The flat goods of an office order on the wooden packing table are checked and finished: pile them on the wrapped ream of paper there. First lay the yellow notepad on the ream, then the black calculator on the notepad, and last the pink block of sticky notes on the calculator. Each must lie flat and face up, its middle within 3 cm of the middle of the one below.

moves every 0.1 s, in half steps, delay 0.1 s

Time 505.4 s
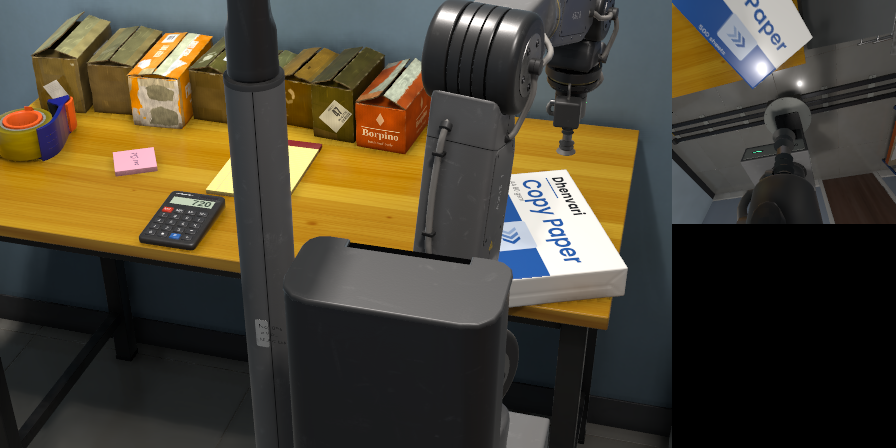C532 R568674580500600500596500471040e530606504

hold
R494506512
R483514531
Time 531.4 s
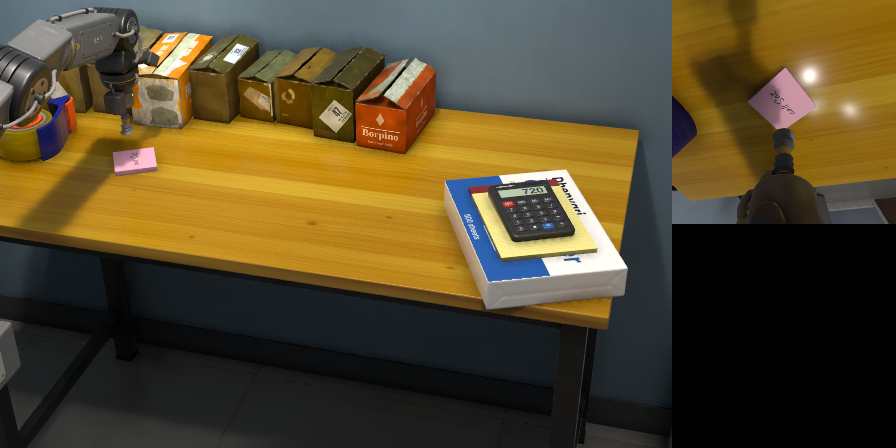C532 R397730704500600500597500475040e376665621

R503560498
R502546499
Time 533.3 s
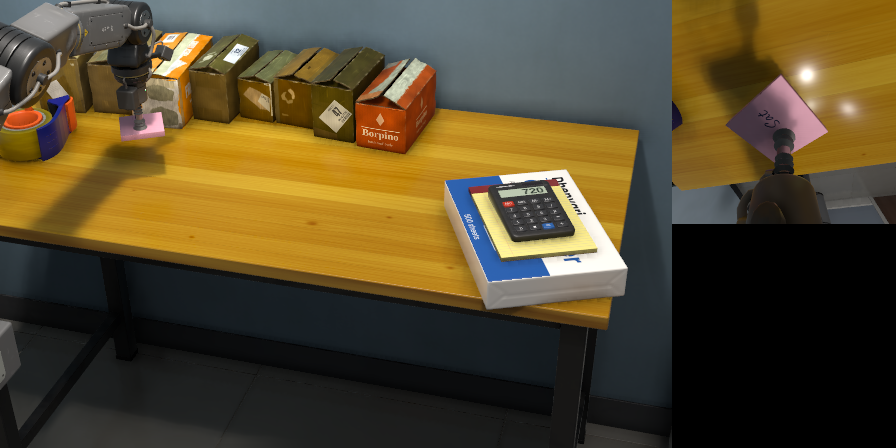C532 R408719692500600500596500473000e382650611

R566484427
R566492427500504500500
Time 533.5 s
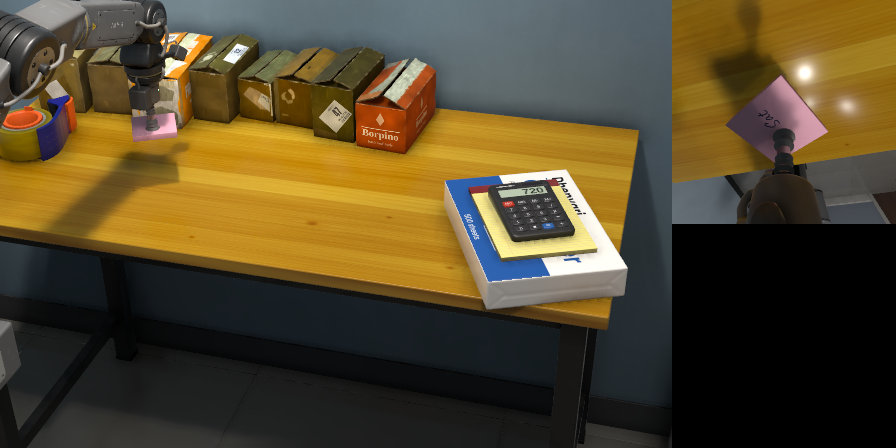C532 R415717684500600500596500472000e385644605

R560498436
R552500445500504500500e527482462
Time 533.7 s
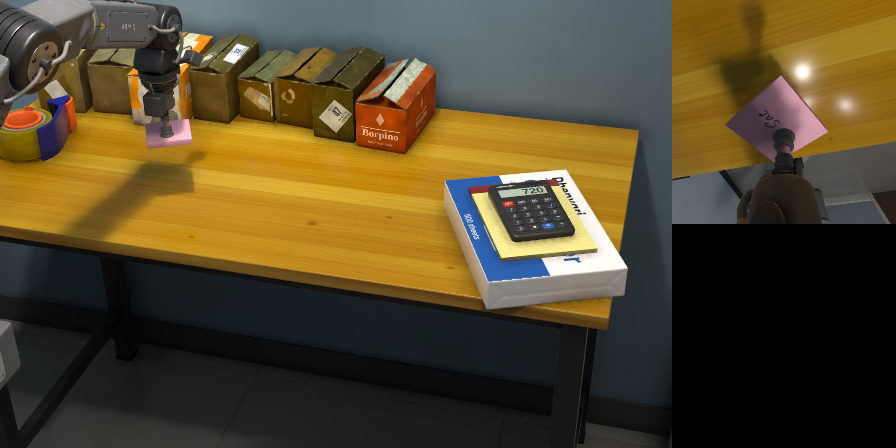C532 R424716675500600500595500470000e388641601

R538500459
R524500471
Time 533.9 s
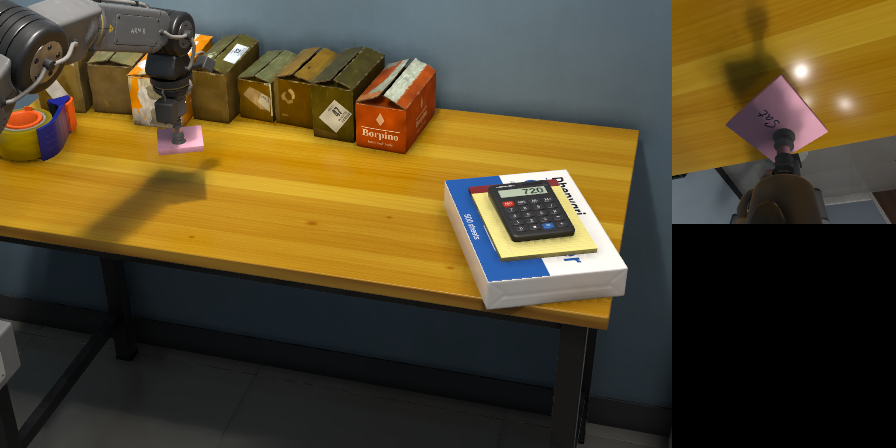C532 R427716671500600500595500469000e390640597

R511500488
hold
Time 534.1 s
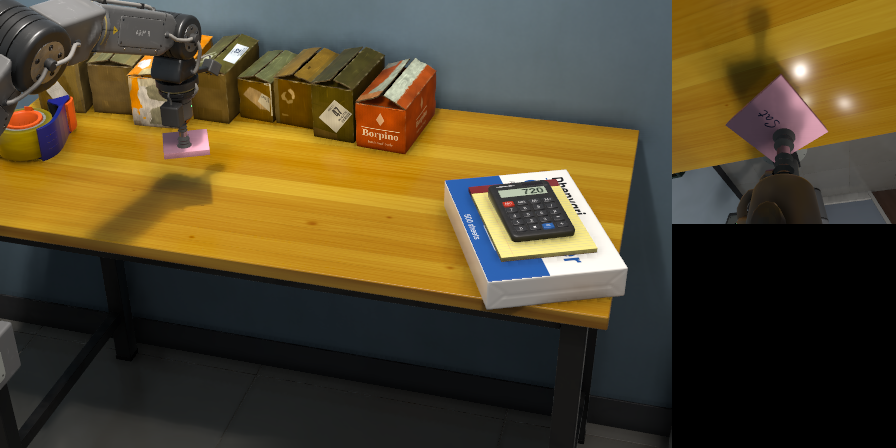C532 R428717670500600500595500469000e391639596

hold
R500498500
B500499500
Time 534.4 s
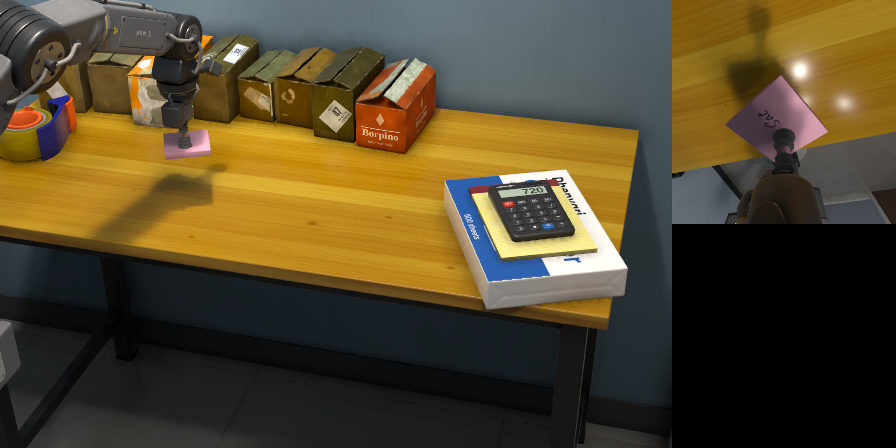C532 R428717670500600500595500469000e391639596

B500496500
B500490500
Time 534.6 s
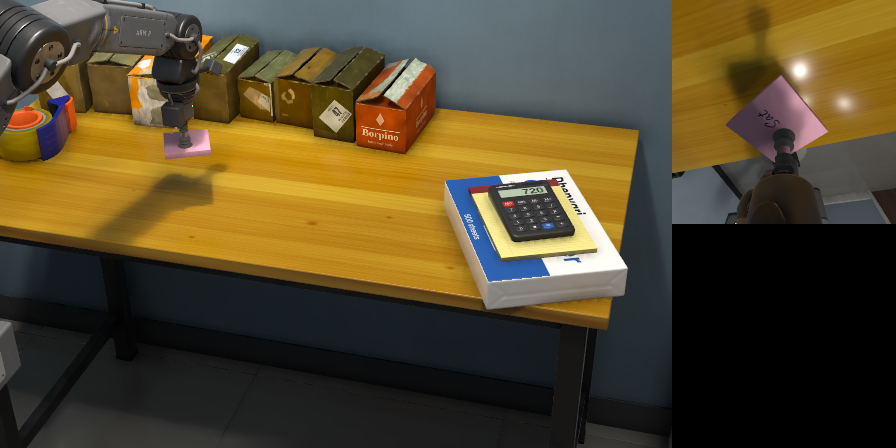C532 R428716670500600500595500469000e391639596

B500482500
B500474500
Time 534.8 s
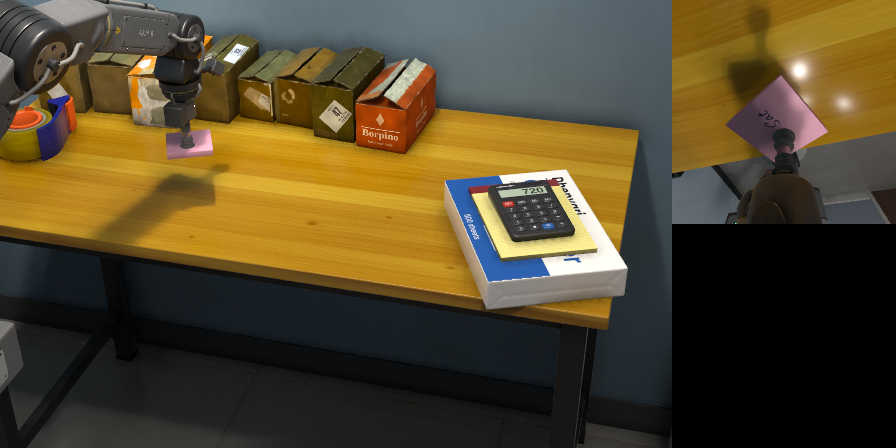C532 R431716669500600500595500469000e395639595

B500467500
B500461500
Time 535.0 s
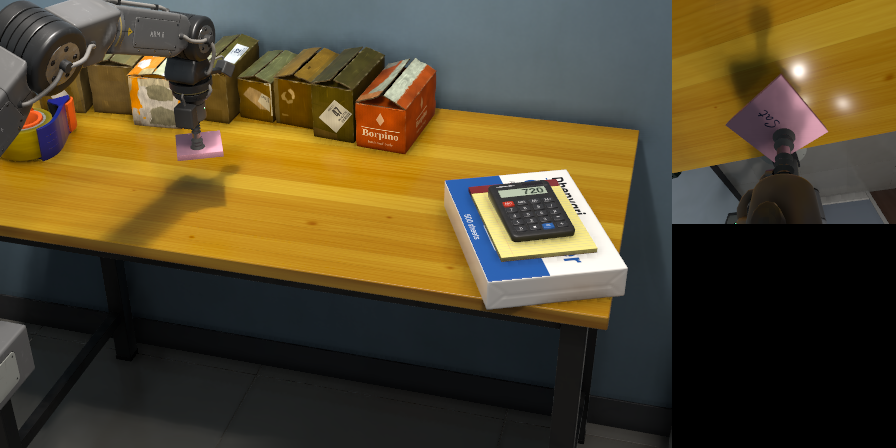C532 R439716667500600500595500469000e401639593

B500455501
B500449501
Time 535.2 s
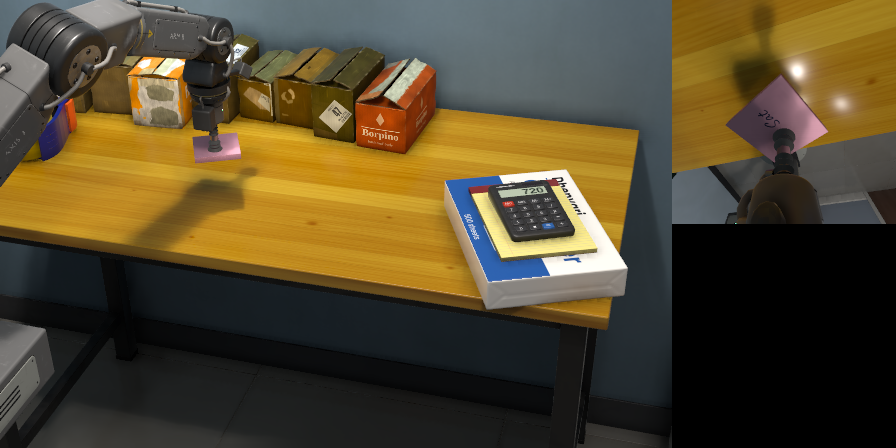C532 R448716664500600500595500469000e411639590

B500444500
B501441500
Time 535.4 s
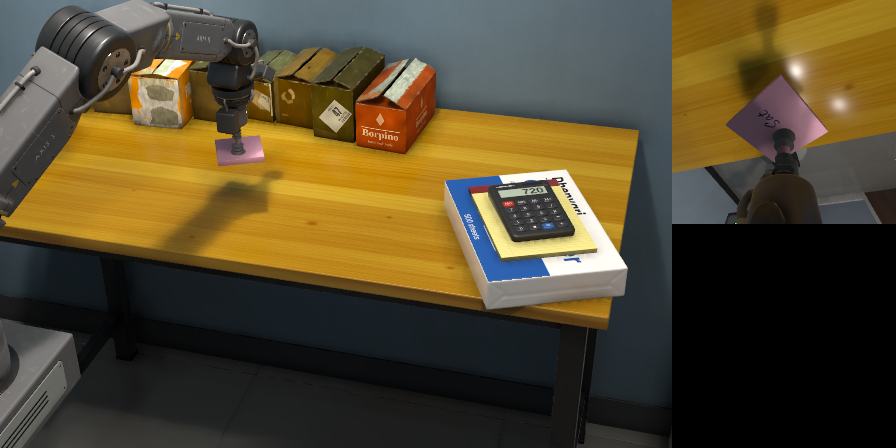C532 R457716661500600500595500470000e423639586

B501437501
B500434501
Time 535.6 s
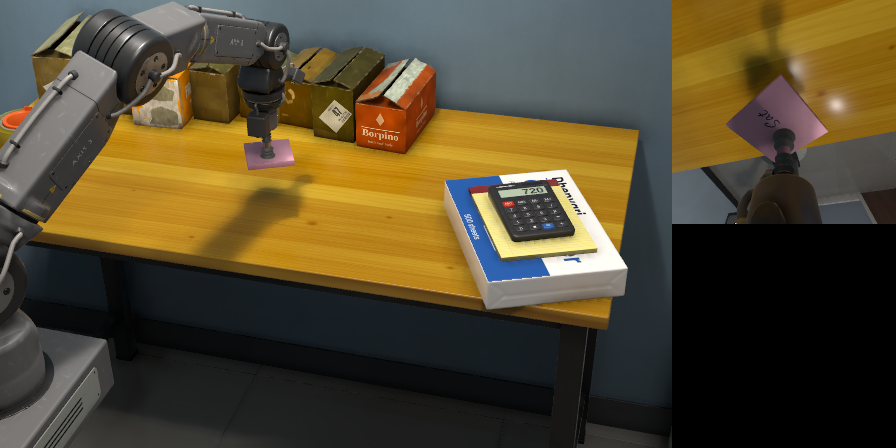C532 R470716657500600500595500470000e436639582

B500432500
B500431500
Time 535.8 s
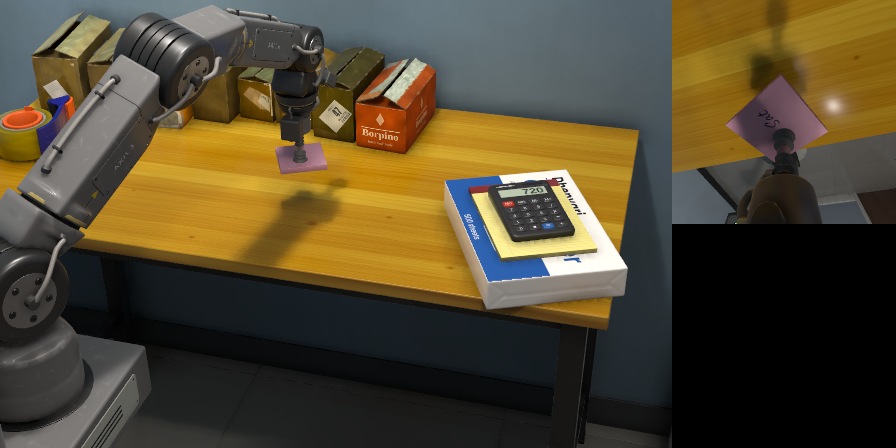C532 R488716652500600500595500470000e451639578

B500430500
B500430501
